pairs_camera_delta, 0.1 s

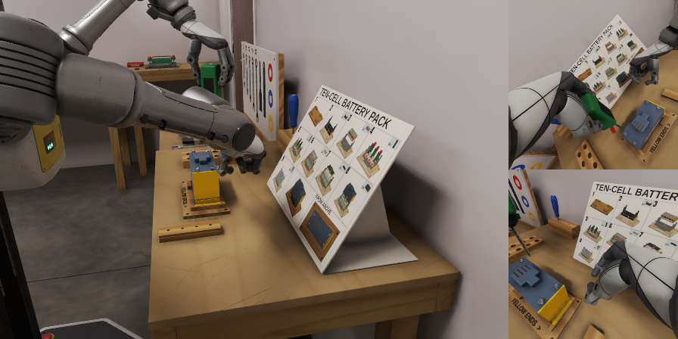R -40 3 908, -21 65 73, 89 -18 41, 5, tips 17 35 122, 18 66 124, 7 46 80, -11 43 71. L -106 -218 1009, 2 93 36, -98 -5 19, 36, tips 14 -24 134, 26 -76 136, 6 -77 135, -11 -72 131. Base. Camera 448, -2 -93 -36

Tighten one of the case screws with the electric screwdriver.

R: position x=+0 y=+0 z=+0 grip=+1 thumb thumb_x=+0 thumb_y=+0 thumb_z=+0 index index_x=+0 index_y=+0 index_z=+0 middle middle_x=+0 middle_y=+0 middle_z=+0 ring ring_x=+0 ring_y=+0 ring_z=+0 | L: position x=+0 y=-1 z=+1 rotation rx=+0.1 ry=+0.2 rz=-0.4 grip=-15 thumb thumb_x=-1 thumb_y=-32 thumb_z=-10 index index_x=-3 index_y=+20 index_z=-6 middle middle_x=-1 middle_y=+12 middle_z=-5 ring ring_x=+0 ring_y=+3 ring_z=+0 | base forward=+0 left=+0 turn_left=+0.0
